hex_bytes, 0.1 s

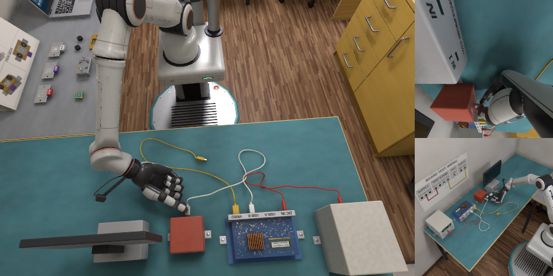R -110 784 131, 84 5 -54, 9 97 22, 0, tips 24 56 176, 23 81 177, 9 64 88, -15 62 79, -31 59 72. Base. Camera 841, -4 90 44, 100 4 0

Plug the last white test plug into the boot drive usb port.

8047FF80C804814804FFF800800800800800800800800800800800800800800800800800800
